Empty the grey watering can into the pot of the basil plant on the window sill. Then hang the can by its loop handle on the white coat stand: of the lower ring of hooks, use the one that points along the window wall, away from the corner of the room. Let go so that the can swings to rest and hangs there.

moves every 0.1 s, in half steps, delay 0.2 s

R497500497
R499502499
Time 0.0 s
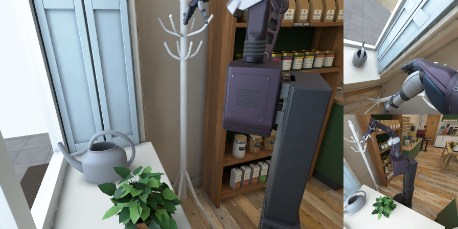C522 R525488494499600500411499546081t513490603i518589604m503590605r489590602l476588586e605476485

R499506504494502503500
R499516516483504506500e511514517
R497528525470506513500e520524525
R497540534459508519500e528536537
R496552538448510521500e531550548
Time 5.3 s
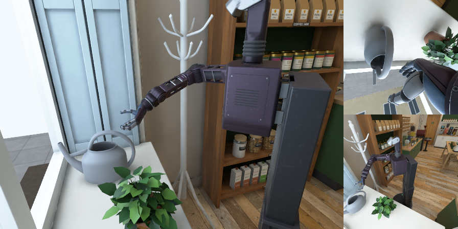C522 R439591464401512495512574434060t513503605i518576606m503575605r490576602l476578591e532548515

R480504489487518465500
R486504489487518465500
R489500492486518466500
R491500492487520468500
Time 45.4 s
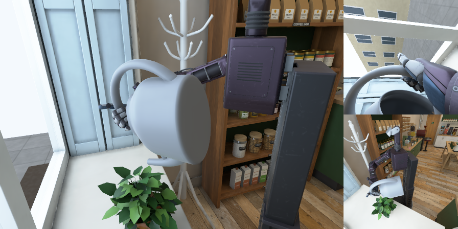C522 R466543370519449416419541457000t555580567i517531557m505533554r492532550l482532550e508551475

hold
hold
hold
hold
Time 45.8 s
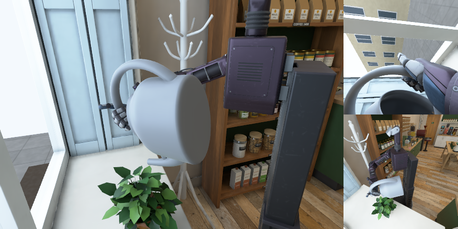C522 R466543370519449416419540457000t555580567i517531557m505533554r492532550l482532550e508551475

hold
hold
hold
hold
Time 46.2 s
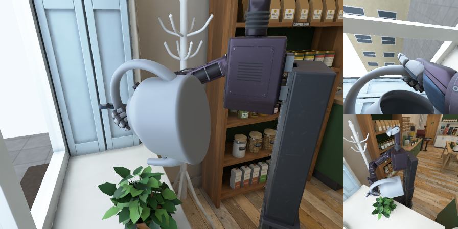C522 R466543370519449416419541457000t555580567i517531557m505533554r492532550l482532550e508551475

hold
R501498499499500493500
R500498500497502489500
R499498501497502486500
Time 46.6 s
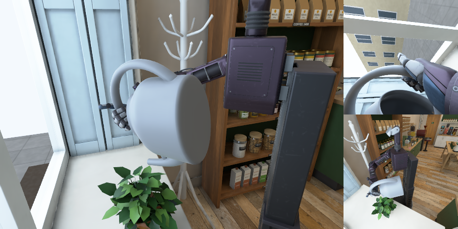C522 R466543370519449416419540457000t555580567i517531557m505533554r492532550l482532550e508551475

R497500503496502487500
R496500501496500487500
R497500500496502490500
R499498499497502492500
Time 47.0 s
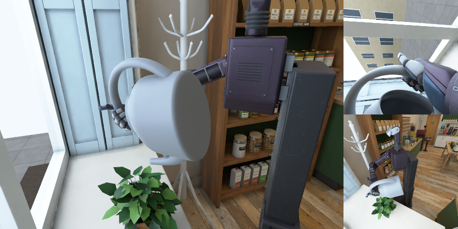C522 R465543371515447416421545458000t555580567i517531557m505533554r492532550l482532550e509553475

R500498500496502493500
R500498500496500493500
R500500500
R500498500497500494500
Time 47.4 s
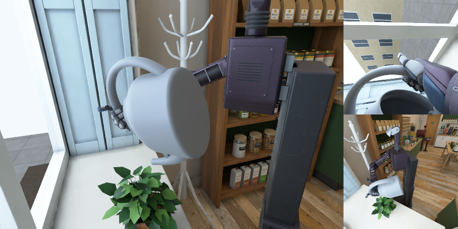C522 R464544371512445417422547458000t555580567i517531557m505533554r492532550l482532550e510555474

R500500500499502493500
R500500500497502492500
hold
R500498500497500494500
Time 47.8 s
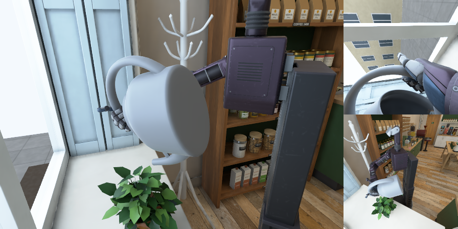C522 R463544371510444418423548457000t555580567i517531557m505533554r492532550l482532550e510555474

R499498499497500494500
R499500499497502494500
R500500500496502493500
hold
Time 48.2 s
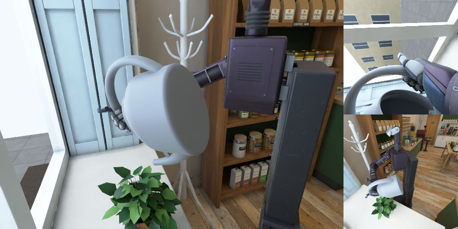C522 R463544372509442419424549457000t555580567i517531557m505533554r492532550l482532550e511556474

R500498500499500493500
R500500500499500493500
R500500500497502494500
R501500499497502494500
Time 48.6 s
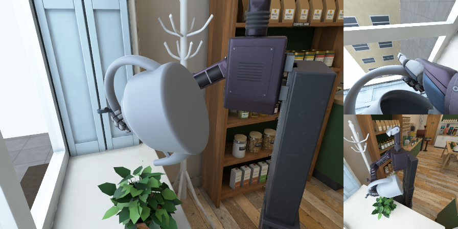C522 R463545372507441419425550457000t555580567i517531557m505533554r492532550l482532550e511557474

R500498497496502493500
R499498499
R500500500499500493500
R500500500499500493500
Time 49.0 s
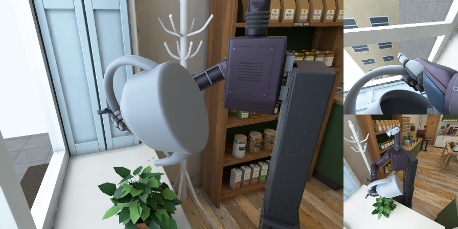C522 R462545372505440420425551457000t555580567i517531557m505533554r492532550l482532550e512560474

R500500500496500493500
R500500500496502493500
R500500500497502492500
R499500501497502492500
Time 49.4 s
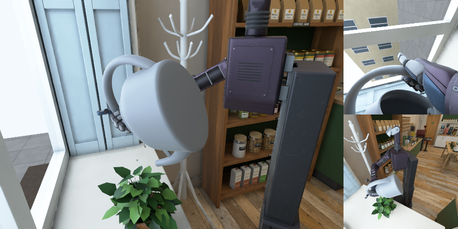C522 R462545372503439421426552457000t555580567i517531557m505533554r492532550l482532550e513560474

R497500500496502493500
R497502500496502493500
R499502499496500493500
R500502500497500492500
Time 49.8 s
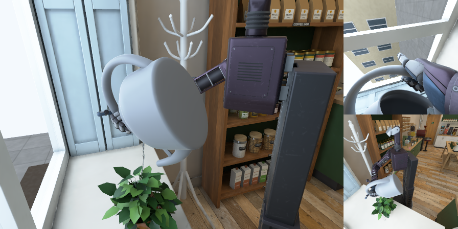C522 R461546373500438422427553457000t555580567i517531557m505533554r492532550l482532550e514563473

R500500500
R499500501496502493500
R499502501496502493500
R500502500496502493500
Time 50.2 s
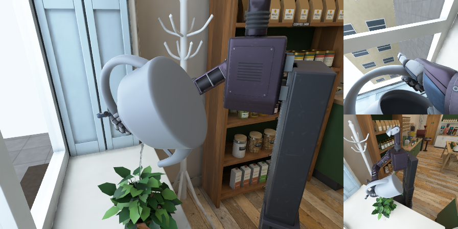C522 R461546373498437423429555456000t555580567i517531557m505533554r492532550l482532550e515564473

R500502500497502492500
R499502499
R499500499496500493500
R497502500496502493500
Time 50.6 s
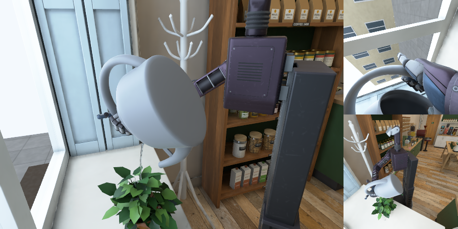C522 R460547374495435424430556456000t555580567i517531557m505533554r492532550l482532550e517567472

R499504501496502490500
R499504501496502490500
R499504501494502492500i500502497m500501500r500500499
R499506501496502490500i499503497r500499499
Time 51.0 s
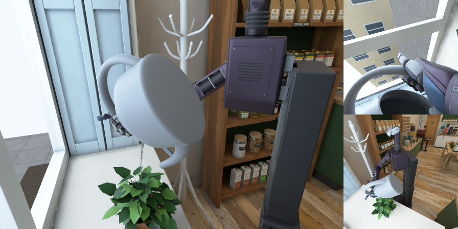C522 R460548374492434425431558456000t555580567i517531557m505533554r492532550l482532550e518569471

R496508501494502489500m499501500r500499498
R496506501494502489500m499502498r500500497
R497506503494502489500i501501496m500502497r500501497
R497508503494504489500i502501495m500502496r499502496
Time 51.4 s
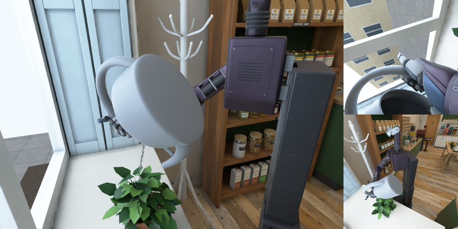C522 R459549375488432427433560455000t555580567i516532558m504534555r492531550l482532550e520572470

R497510503493504487500
R496514501491504486500
R496514501491504486500i500502497m501500500r500501500
R497514503491504486500
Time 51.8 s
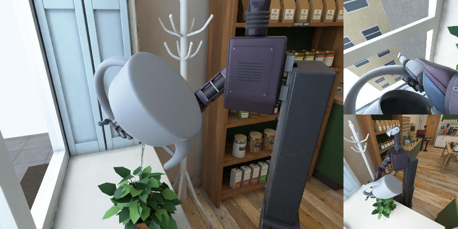C522 R458551375482431430436562455000t555580567i517531557m504534554r492531549l482532550e524577467

R497510503494504489500m502501499
R499506501496502493500m502501498r500502498
Ri500501495m501502497r500502497
Rm500502496r499502496
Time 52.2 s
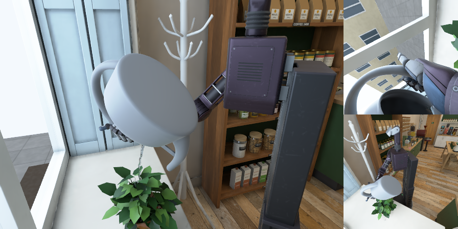C522 R457554376475429434440565454000t555580567i517532558m505533555r492532550l482532550e529581463

hold
hold
Ri501502497m499501499r500500499
R501492496501498501500m498501499
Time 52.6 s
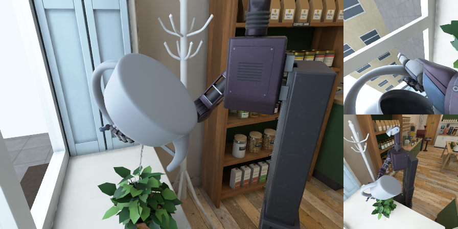C522 R457554377475429434440565453000t555580567i516532557m505533554r492532550l482532550e529581463

R503484494504496507500i502502497
R506476491510494516500m499502498
R510470490513492521500i501501496r499502497
R511468489516490527500i500501495m501502497
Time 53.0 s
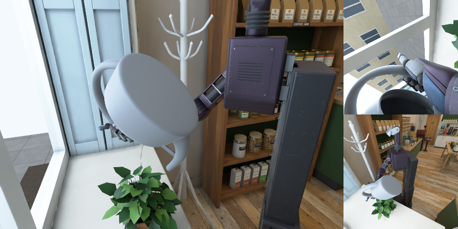C522 R457553376478430433438564454000t555580567i517532558m504534555r492531550l482532550e527579465

R515468487519488530500
R517472486520488531500i499502497m502500499r500500499e449418529
R520474483517488531500m502500499e463436514
R527474479513490532500
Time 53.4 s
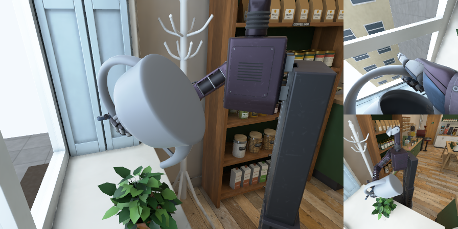C522 R460547374495435424430556456000t555580567i517531557m504534554r492532550l482532550e516565472

R535476473510492535500i501501496m501501498r500501497
R541482470507492535500i501501495m500502497r499502497
R547484470504492535500i502501495r499502496
R556488474499494533500
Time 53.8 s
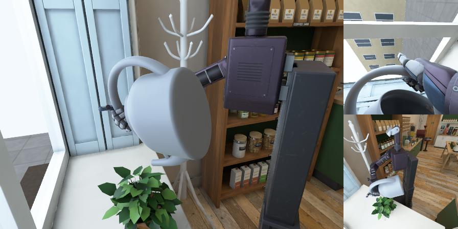C522 R466543369516445418420542457000t555580567i516532558m505533555r492531550l482532550e510556473

R566490478494498528500i500502497m500500499r500500499
R572494481493500527500m499501499
R569496481492500525500i499502497r500501500
R556498483493498521500m499502498r500502499
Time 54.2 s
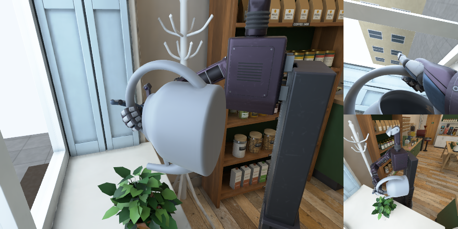C522 R477541364532452418414521454000t555580567i517531557m505533554r492531550l482532550e511559471

R541500487494498514500i500501496m500503497r499502498
R521500493i501501495m501503497r499502497
Ri502501495m502503497
R503498500
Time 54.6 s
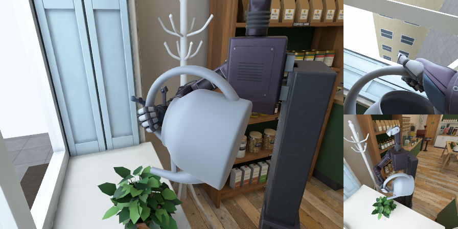C522 R490541361540454421412504453000t555580567i516532558m504534554r492532550l482532550e516567468

hold
Ri500502497m499500499r500500499
hold
R501498499500500500500i499502497r500500498
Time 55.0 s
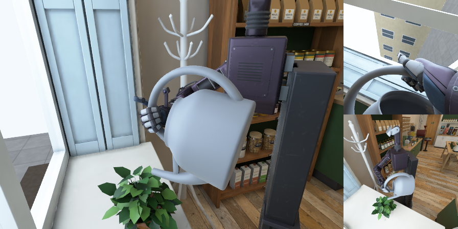C522 R490541361541454421412504453000t555580567i517531557m505534554r492532550l482532550e516567468

Rm500501498r500501497
Rm500502497r499502497
Ri501501496m501502497r499502497
hold
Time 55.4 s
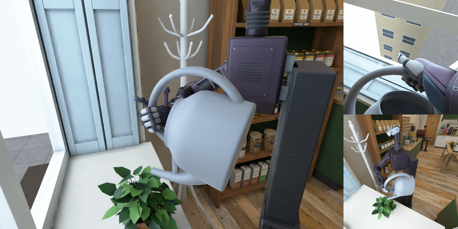C522 R490541361541455421412503453000t555580567i516532558m504533554r492531550l482532550e516567468

hold
Ri501502497m500501500r500500499
Rm500501499r500501499
hold
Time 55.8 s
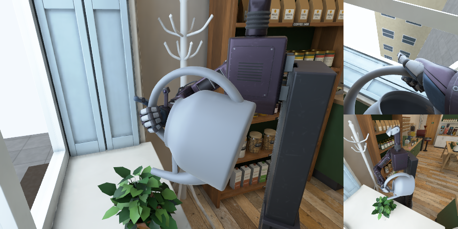C522 R490541361541455421412503453000t555580567i517531558m505533554r492531550l482532550e516567468

Rm500502498r500502498
Ri500501495m501503497r499502498
Rr499503497
Rm501502496
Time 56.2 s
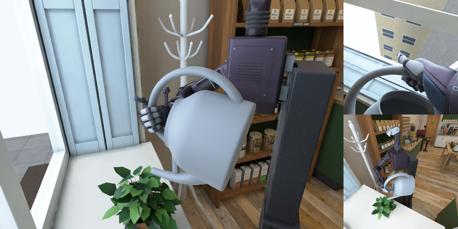C522 R490541361541455421412503453000t555580567i517532558m504534554r492531550l482532550e516567468

hold
hold
hold
hold
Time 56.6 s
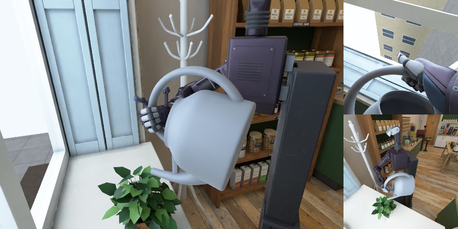C522 R490541361541455421412503453000t555580567i517531557m505533554r492532550l482532550e516567468

hold
hold
hold
hold
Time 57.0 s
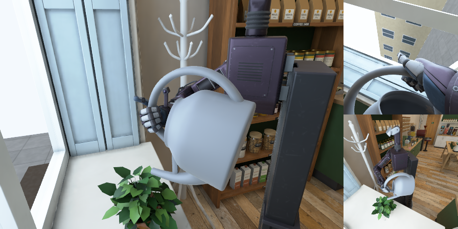C522 R490541361541455421412503453000t555580567i517531557m505533554r492532550l482532550e516567468

hold
hold
hold
R497496514500504497500
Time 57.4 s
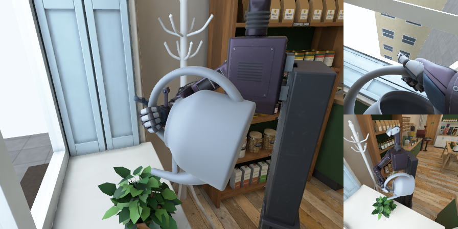C522 R490541361541455421412503453000t555580567i517531557m505533554r492532550l482532550e516567468

R495492534503510497500
R489486562506516500500
R486482582507522501500
R482480600510526501500
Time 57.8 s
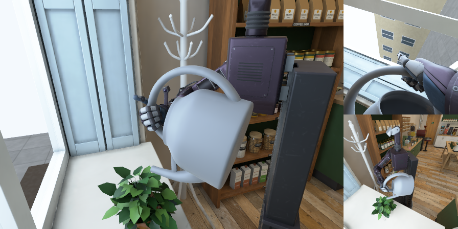C522 R489540366537456418410504457000t555580567i517531557m505533554r492532550l482532550e519569474

R482478609511528500500
R484476613511530500500
R486474613511530500500
R488474612511530500500e560498562
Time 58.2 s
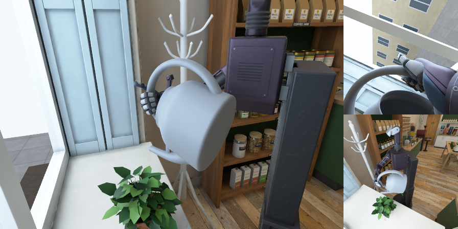C522 R485537383524463410404504472000t555580567i517531557m505533554r492532550l482532550e528573484

R489474610511530500500e555488563
R493472612513530499500e557484562
R496472612513530499500e560480559
R501472610514532497500e561472561
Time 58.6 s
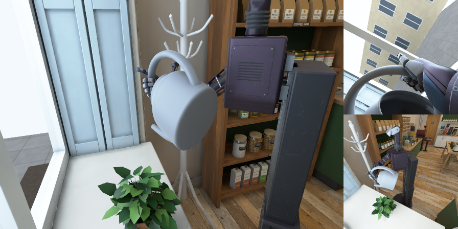C522 R482532407504472404400504494000t555580567i517531557m505533554r492532550l482532550e541573497

R505472609514532497500e561464561
R508470609517532497500e564456561
R510468609517532494500e568448559
R516468609517532494500e575440555
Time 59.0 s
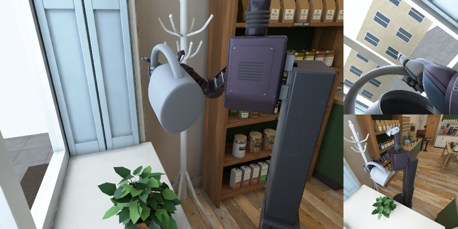C522 R481528431482483403402504517000t555580567i517531557m505533554r492532550l482532550e553567510

R520468607517534494500e582434551
R523470605518534493500e584426543
R527470600518534490500e589418538
R532470599517534489500
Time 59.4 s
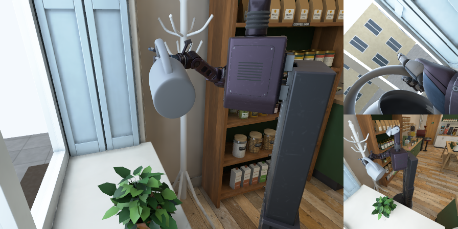C522 R483522454460497408408503540000t555580567i517531557m505533554r492532550l482532550e569555521

R534470596517534489500
R536472592515534487500
R537472588514534486500
R540474585515534484500
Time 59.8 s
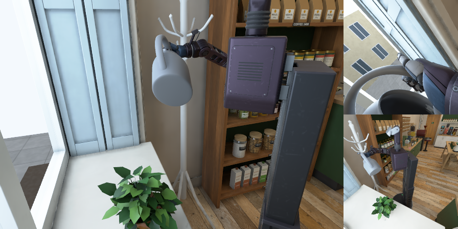C522 R489517475440513421421502561000t555580567i517531557m505533554r492532550l482532550e587538527

R541476580515534484500
R543478576513534484500
R546478573511536483500
R546480570510536482500
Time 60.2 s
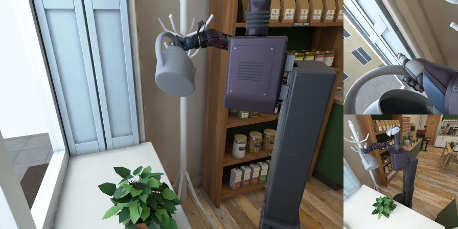C522 R497513494425527440438501578000t555580567i517531557m505533554r492532550l482532550e605519524

R546482568507536482500
R546484562506536483500
R546484559504536482500
R546486556504536482500i501502497m499500500r500500499e528450457
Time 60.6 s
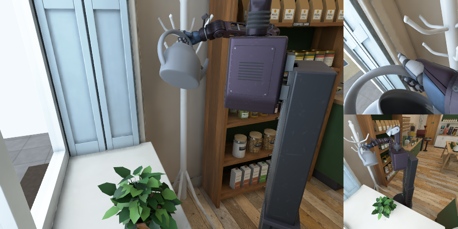C522 R506510510416540463459501591000t555580567i517531557m505533554r492532550l482532550e618503515

R544488552504536482500m499501500e524454462
R544490546501536482500r500500498e515456465
R544490544498538482500m500502499r500500497e511458469
R544492541498538482500m501502498r499501496e506460472
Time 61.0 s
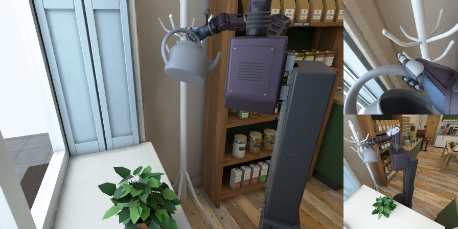C522 R516508523415551486484500599000t555580567i517532558m504533555r492531550l482532550e623493507

R544492538499538484500i500501496m501502497r499501496e501460470
R541494532497538486500i500501495m502502496r499502495e498460473
R540496528494538486500e493460476
R538496524494538486500i500502497m500500499r500501500e489460477
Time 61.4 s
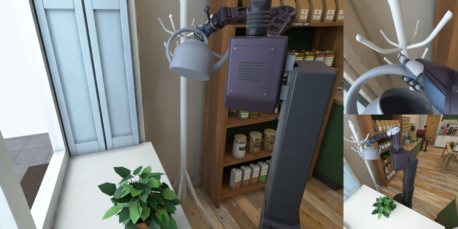C522 R526507533421561508510501599000t555580567i517532558m505534555r492531550l482532550e625485501

R537496522493538487500m498500500e484460479
R534498517494538489500e482462482
R530500513494536492500i501502497m498501499r500501498e480466486
R525500508494530492500m499501498r499501497e483472489
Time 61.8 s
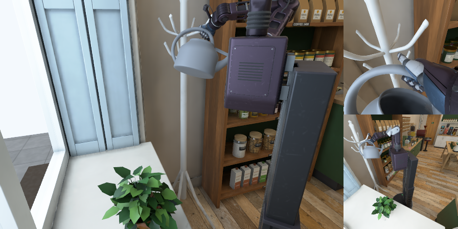C522 R534506540431568526537502593000t555580567i517532557m505533555r492532551l482532551e622477496

R521498507493524493500i501501496m501501497r499502495e484478490
R516498504494518494500i501501495m503502496e489484494
R508498503497512497500e493490496
R503498500497508500500i500502497m501500500r500500499e496494499
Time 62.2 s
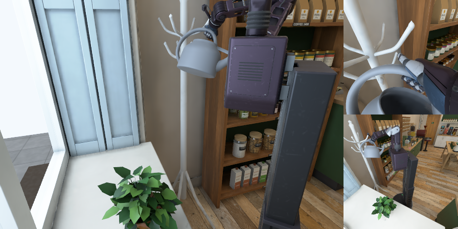C522 R540507543441572537556503583000t555580567i517532558m503534554r492532550l482532551e618471493

R500498497i499502497m500500501
Rm499501501
Ri499502496m499501500r500501497
Ri500501495m499502498r499502496
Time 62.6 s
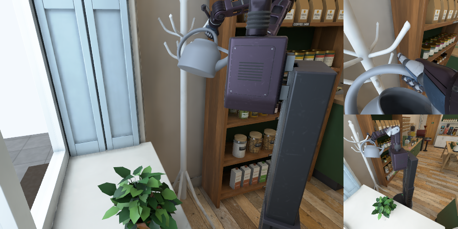C522 R542507544444573540561503579000t555580567i517532557m505533554r492531550l482532551e617469493

Rm500502497
hold
R496498496i501502497m501500499r500500499
R494498494i502502497
